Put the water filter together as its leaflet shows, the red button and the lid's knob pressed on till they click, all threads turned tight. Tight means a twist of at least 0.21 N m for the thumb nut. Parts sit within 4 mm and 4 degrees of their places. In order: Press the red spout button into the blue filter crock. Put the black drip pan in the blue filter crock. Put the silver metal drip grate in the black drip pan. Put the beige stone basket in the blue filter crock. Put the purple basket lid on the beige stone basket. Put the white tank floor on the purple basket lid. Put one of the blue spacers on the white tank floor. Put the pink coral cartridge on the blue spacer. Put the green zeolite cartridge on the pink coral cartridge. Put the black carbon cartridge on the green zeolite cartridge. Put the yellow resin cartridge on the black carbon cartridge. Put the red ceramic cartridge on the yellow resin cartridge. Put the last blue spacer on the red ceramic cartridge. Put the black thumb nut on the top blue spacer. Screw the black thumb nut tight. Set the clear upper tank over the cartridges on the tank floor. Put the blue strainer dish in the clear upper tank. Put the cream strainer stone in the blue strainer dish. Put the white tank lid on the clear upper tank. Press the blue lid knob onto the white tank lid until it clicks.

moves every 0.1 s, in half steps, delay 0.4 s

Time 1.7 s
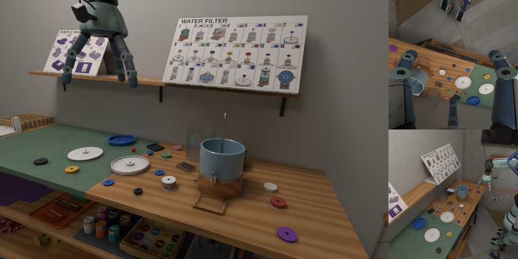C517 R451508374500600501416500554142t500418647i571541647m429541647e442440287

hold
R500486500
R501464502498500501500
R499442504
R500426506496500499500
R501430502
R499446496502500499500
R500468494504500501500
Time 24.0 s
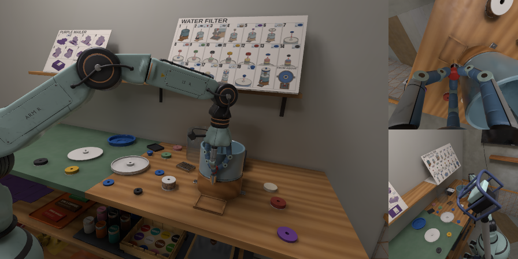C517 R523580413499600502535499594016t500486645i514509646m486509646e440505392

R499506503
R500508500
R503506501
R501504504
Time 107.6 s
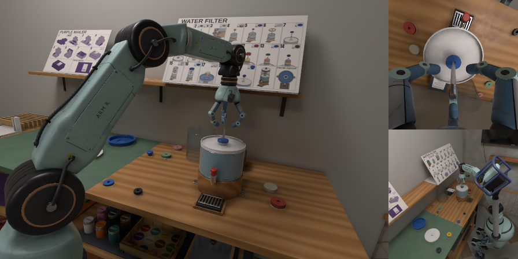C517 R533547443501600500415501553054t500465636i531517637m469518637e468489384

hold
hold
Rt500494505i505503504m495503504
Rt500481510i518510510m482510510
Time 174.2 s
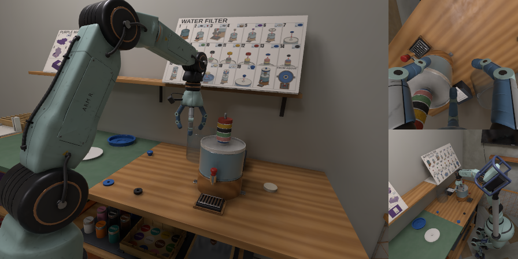C517 R495560450500600500501500600076t500446647i538522645m465520642e449479378

R427546489500502500500t500510491i499500499m501499499
R427546489t500506499i494497497m505497497
R427546489503500501500t500497504i499500499m500500499
R424546488t500499500i500500499m499500500
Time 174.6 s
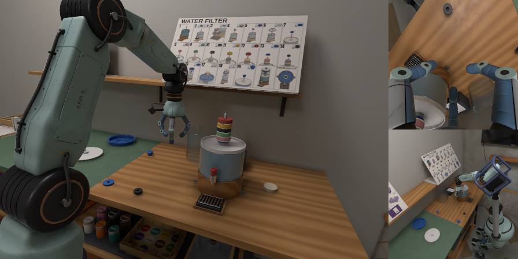C517 R479570448500600500504500600056t500460642i530517636m471517634e444476375

R424544488t500501495
R425544490m499501501
R423544490
R423542490
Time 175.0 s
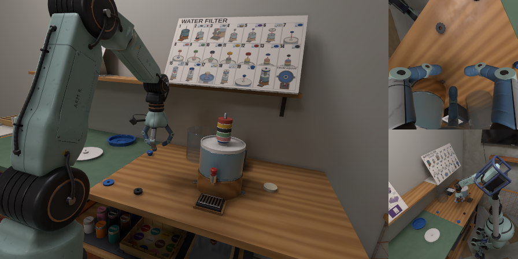C517 R462581446501600501505499600048t500465639i526515633m474515632e440475373

R423542490
R423542490498500501500
R423544490
R425548492499498503500
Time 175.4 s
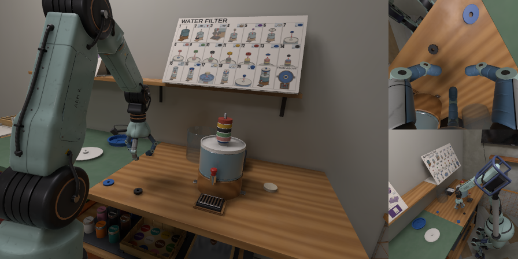C517 R445591444501600501505499600049t500468634i528516633m472516633e437476375

R432550492
R447548495
R465546495
R482528498
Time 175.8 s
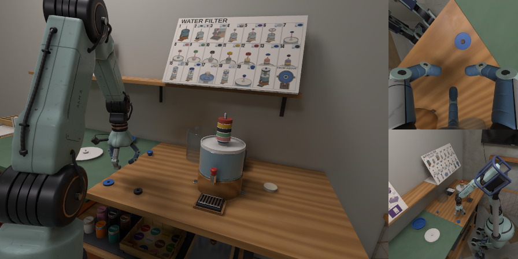C517 R428600442501600500505500600049t500468634i528516633m472516633e434478381

R496508499
hold
hold
hold
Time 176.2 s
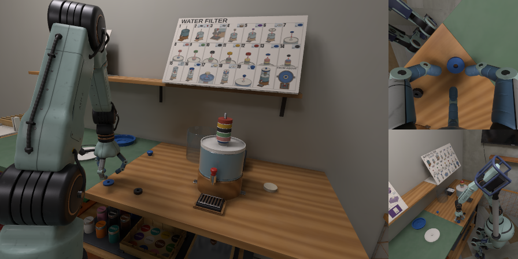C517 R417611440500600499504501600049t500468634i528516633m472516633e431481387

R501520504
R500538506
R498542507
R499536504
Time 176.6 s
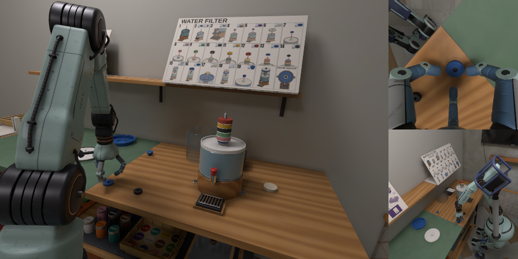C517 R417611440500600500504500600049t500468634i528516633m472516633e431481387

R500522500
R500506500502500499500
hold
hold
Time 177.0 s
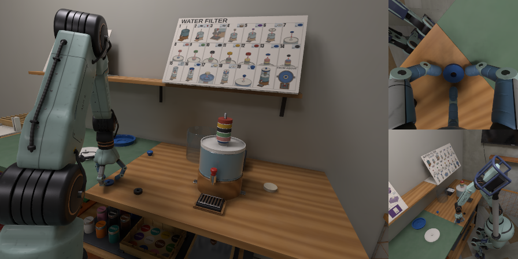C517 R417618442499600499504501600049t500468634i528516633m472516633e430485394

R501502497t500505500i495497500m505497500
R499500498t500511500i490494500m510494500
R500500500i490494500
Rt500502499i499500499m500500499
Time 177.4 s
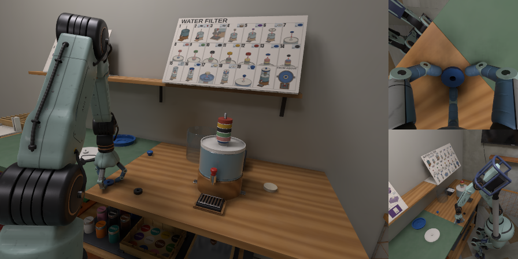C517 R417620442500600500504500600048t500468633i528516633m472516633e430486394

Rt500504497i497498497m503498497
Rt500506496i493496495m507496495
Rt500508496i491494495m509494495
hold
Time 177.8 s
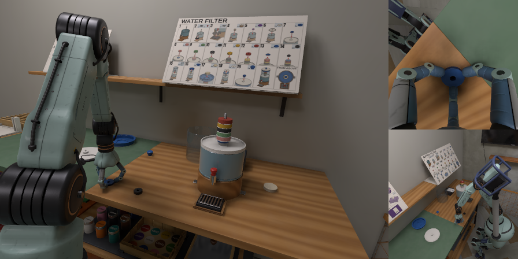C517 R417619442500600500504500600038t500473634i523514634m477514634e430485394

Ri492495496
hold
hold
R506474500
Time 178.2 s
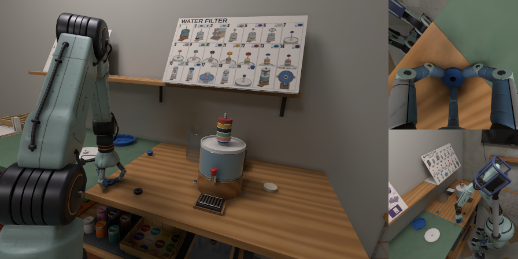C517 R417620442500600500504500600037t500474633i523514632m477514632e430485394

R517448501
R542432500
R565430503
R578430505
R583434501
R585436501
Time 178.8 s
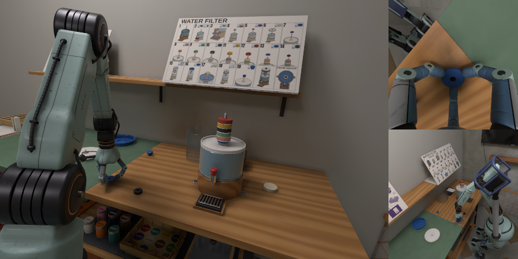C517 R420612442500600500504500600037t500474633i523514632m477514632e432481387

R585436503
R584436503
R583436501
R583434501
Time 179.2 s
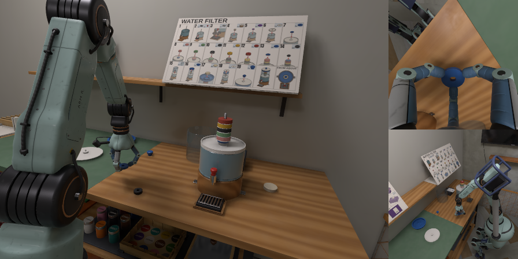C517 R437597442499600501504499600037t500474633i523514632m477514632e437476376

R581434502
R581434502
R583434501
R581434502
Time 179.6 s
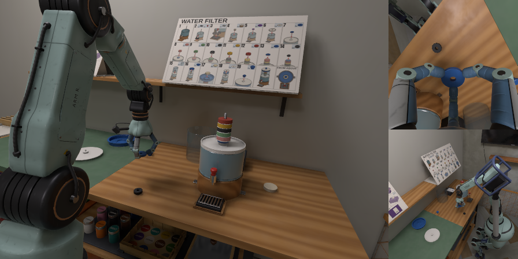C517 R456582442499600501504499600037t500474633i523514632m477514632e439474370

R581434502
R579434503
R580434505
R580434505
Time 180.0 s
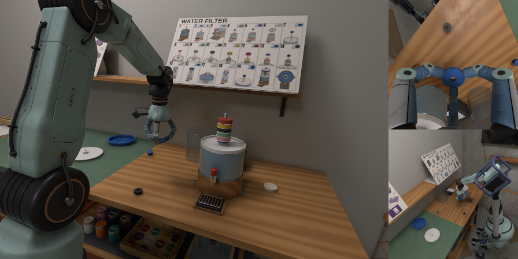C517 R474567442500600500504500600037t500474633i523514632m477514632e441474368

R582432504
R582436504
R582442504
R568462502500500500500
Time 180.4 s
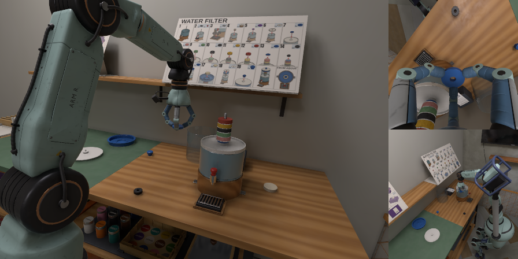C517 R492552443500600500504500600037t500474633i523514632m477514632e446476372

R553478501
R530492500
hold
hold
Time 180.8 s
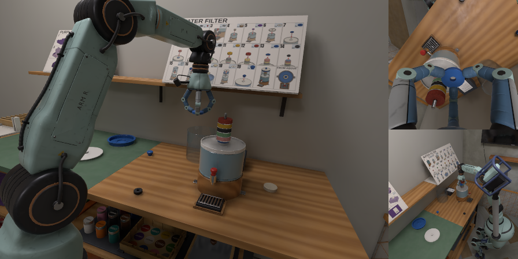C517 R510538443500600500504500600037t500474633i523514632m477514632e455480378

hold
R501500502
hold
R500500500
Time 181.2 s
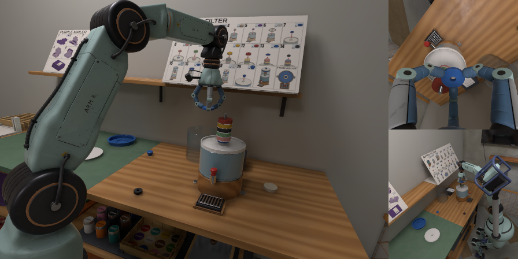C517 R515536443500600500504500600037t500474633i523514632m477514632e457482379

hold
R502500499
R519500500
R538502500
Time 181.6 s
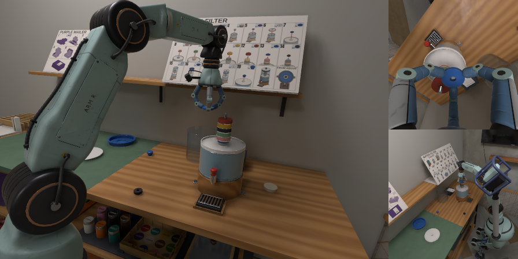C517 R515536443500600500504500600037t500474633i523514632m477514632e457482379

R557504500498500501500
R566506501
R559510499
R542512499
R521514499499500498500
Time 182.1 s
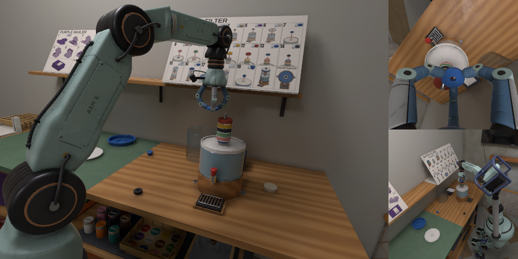C517 R523537443500600500504500600037t500474633i523514632m477514632e462485382

R508514499
R500510500
hold
hold
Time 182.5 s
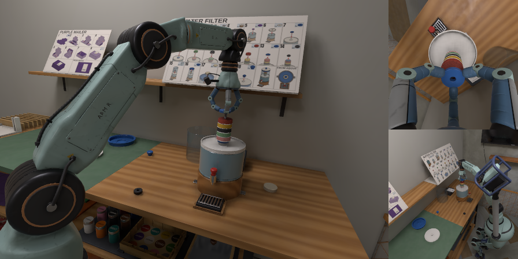C517 R532539443500600499504501600037t500474633i523514632m477514632e470490385

hold
R501512502
R503522501
R500516500
R500506500
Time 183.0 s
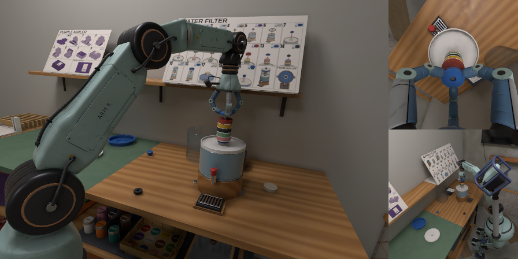C517 R532540443500600499504501600037t500474633i523514632m477514632e469490385

hold
hold
Rt500504498i496497498m504497498
Rt500499500i499500500m501500500
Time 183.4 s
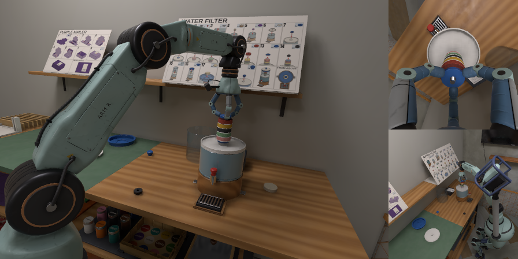C517 R532544443500600499504501600037t500474633i523514632m477514632e469490385

Rt500498500i502501500m498501500
Rt500496500i503502500m496502500
Rt500493502i507504503m493504504
Rt500493503i506503504m494503504
Rt500496502i504502503
Rm499500501
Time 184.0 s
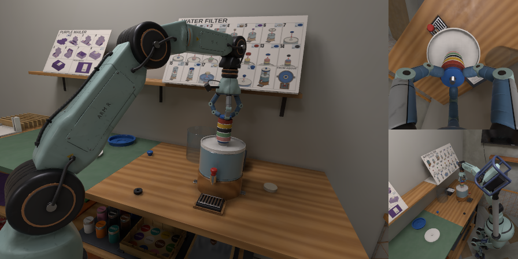C517 R532544443500600499504501600041t500472633i524515633m476515633e469490385

hold
hold
R500492500t500500501
R500478500
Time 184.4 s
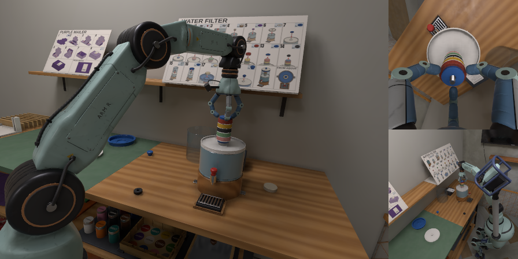C517 R532544443500600499504501600054t500465636i530518636m470518636e469490385

R500476500
hold
hold
R500500500
hold
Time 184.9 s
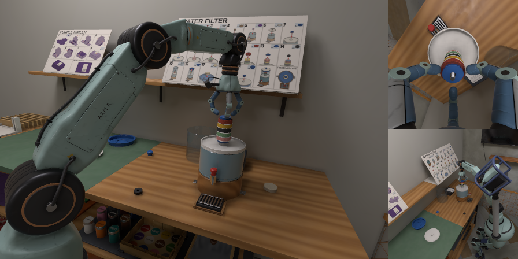C517 R532540443500600499504501600054t500466637i530518636m470518636e469490385

Rt500497501i502501501m498501501
Rt500487508i511506508m489506508
Rt500472511i525514512m475514512
Rt500462508i531517509m469518509
Rt500467502i526515503m474515503
Rt500480499i518511499m482510499
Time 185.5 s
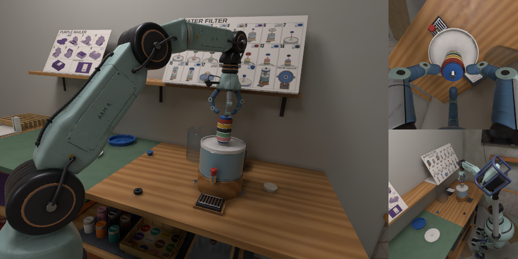C517 R532540443500600499504501600057t500464637i531518637m469518637e469490385

Rm491505498
hold
hold
hold
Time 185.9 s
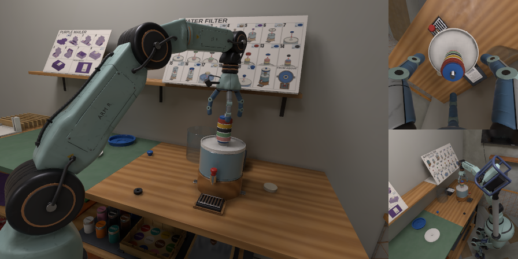C517 R532540443500600499504501600135t500422647i564537648m435537648e469490385

R489490506500496500500t500513500i490494500m510494500
R474486511502490499500t500512500
R455504515501486497500t500510499i491495499m510495499
R441526518501484496500t500506499i492495499m509495499
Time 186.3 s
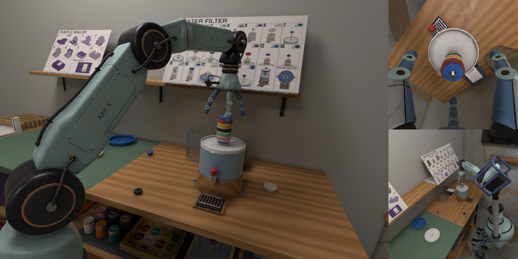C517 R532540443500600499504501600142t500418647i571541647m429541647e469490385

R436538517501484497500t500506500i491494500m510494500
R437542513501488497500t500505500i490494500m511494500
R436544505501492497500t500506500i490494500m511494500
R436542498t500507500i490494500m511494500
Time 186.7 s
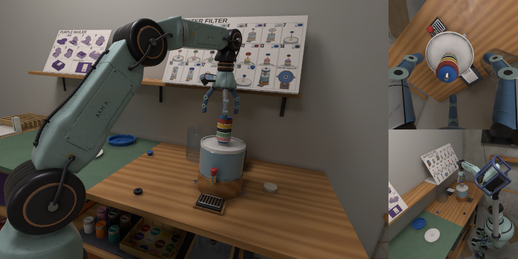C517 R525540446502600499496501600122t500431647i560535647m441534647e463486384

R439544493500498500500t500508500i490494500m511494500
R437546490t500508500i490494500m510494500
R440546485500502500500t500509500i490494500m510494500
R443546481500506500500t500509500i490494500m509495500
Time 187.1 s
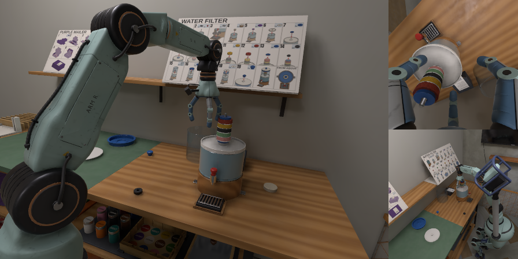C517 R511550448504600500488500599098t500438647i548528647m454527646e454481379

R444548479499506503500t500510500i495498500m504497500
R445548476499506504500t500512500i495497500m503498500
R447548476499506503500t500512500m502499500
R447550476499506503500t500502499i495497499m504498499
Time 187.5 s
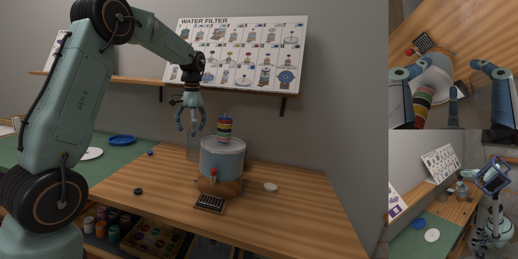C517 R498560445505600500489500599072t500449647i536521647m466520647e447477374

R447550476501506502500t500504499i491495498m508495498
R449550475501506502500i498499500m502499500
R449550475499506504500t500507499i495497499m504497499
R447550476499506504500t500502501i504502501m496502501
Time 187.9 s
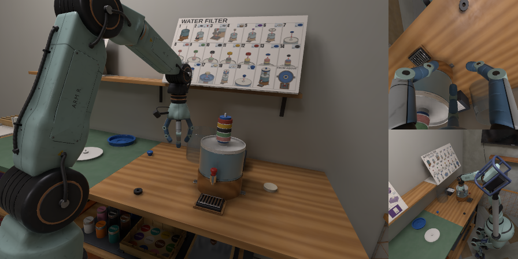C517 R486571440503600499493501600056t500463647i531518647m470517646e443475371

R448548478501506502500
R445550476t500499501
R446550478501504502500
R446550478501504502500
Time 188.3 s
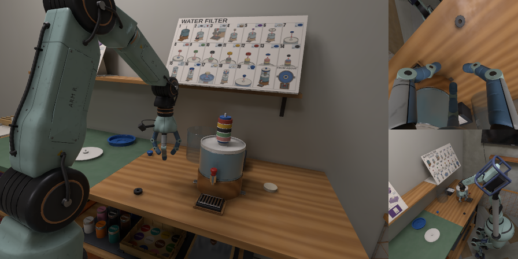C517 R474582435501600500498500600045t500467646i525514646m475514645e441474369

R449552481501504502500
R452556483
R464554487500502500500
R478546491
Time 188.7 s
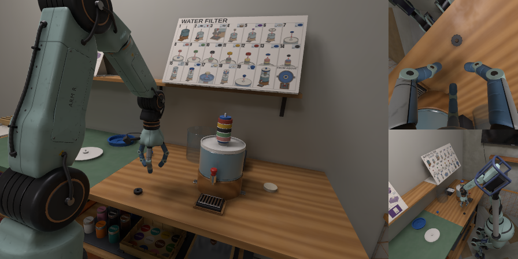C517 R462594430501600500502500600051t500466647i529517647m471516646e440474369

R488526496
hold
R500502500
hold
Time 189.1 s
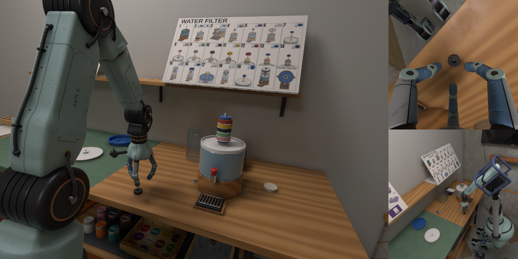C517 R453606427501600500504500600051t500466647i529517647m471517646e440476375

hold
hold
R502516499t500505500i496498500m504498500
R503532501
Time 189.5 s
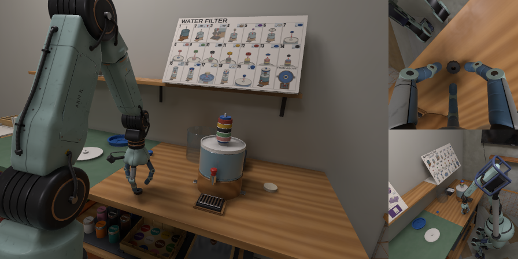C517 R452608426500600500504500600051t500466647i529517647m471517646e440476376

R501534504i496498500
R501528502t500504499i495497499m504498499
R500516500t500501500i499500500m500500501
Rm500500501
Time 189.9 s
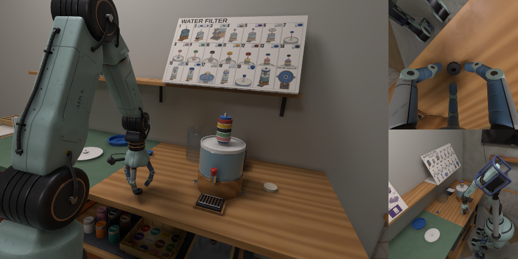C517 R452612427500600500504500600045t500470647i527515647m473515646e441478379

Ri501501500
hold
hold
Rt500512500i490494500m511494499
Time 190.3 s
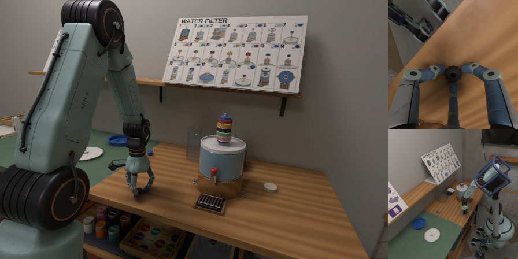C517 R452616427500600500504500600041t500472647i524514646m475515647e442479382

hold
Rt500505499i493496500m507496499
Rt500505497i493495496m508495496
Rt500515492i482489489m519489489
Rt500523487i473485481m528484481
hold
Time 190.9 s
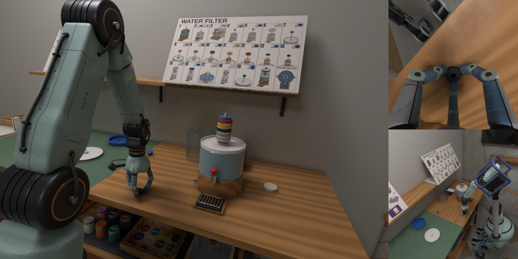C517 R452616427500600500504500600027t500479648i519511647m481511647e442479382

Ri475485483m526484482
hold
Rt500521489
hold
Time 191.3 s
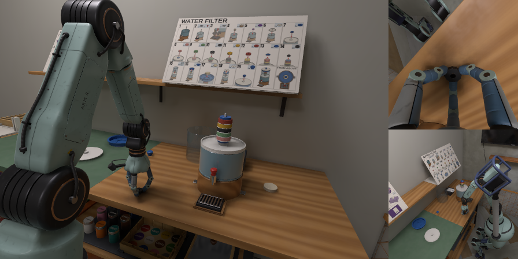C517 R452616427500600500504500600024t500480646i517511646m483510646e442479382

R503486501
R507460502500496500500
R521438506501484502500
R540424512499468503500
R554420517499456503500
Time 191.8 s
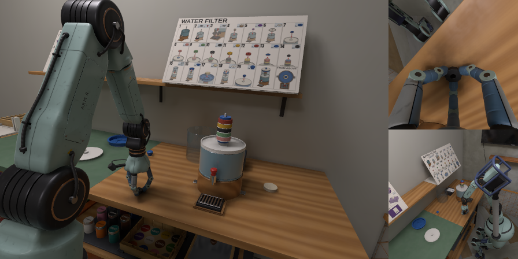C517 R452614427500600500504500600024t500480646i517511645m483511646e442479381

R563420523499450503500
R567422522501448502500
R567422522501448502500
R567424522500450500500i476484483m525483482
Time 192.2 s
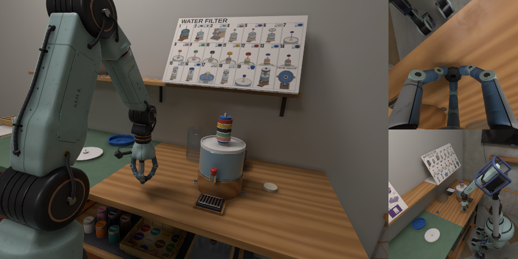C517 R460598429499600500482500598024t500480646i517511645m483510646e441475371

R568424521499450498500
R567424522501450497500
R567420522501450497500
R566420520501448497500
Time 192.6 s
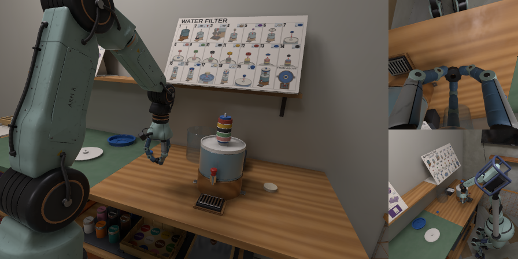C517 R475581434498600500445499584024t500480646i517511645m483510646e442474368

R566422520501446497500
R568422519501444497500
R572422518501442497500
R572428518501440497500
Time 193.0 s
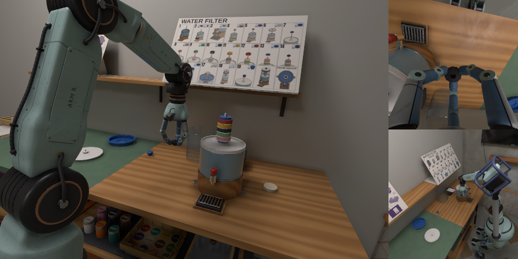C517 R490563438499600500418499557024t500480646i517510645m483510646e444474369

R573432517499438498500
R580434517499436498500m524482483
R585442515498436501500
R579458509498446501500
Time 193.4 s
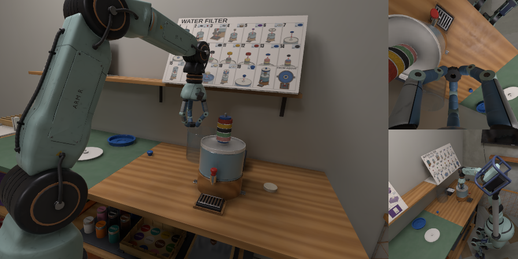C517 R505546442501600501401500516024t500480646i517510645m483510646e450477374

R567482505500462500500
R544496500500480500500i477484484
hold
hold
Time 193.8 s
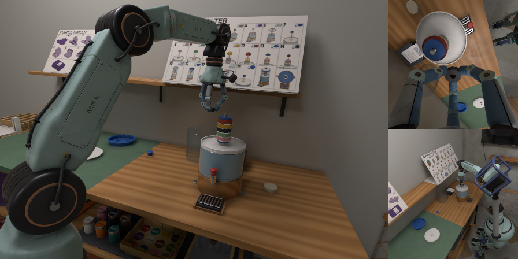C517 R522533444500600500404500471024t500480646i517510645m483509646e463486383

hold
hold
hold
R515506495501500496500
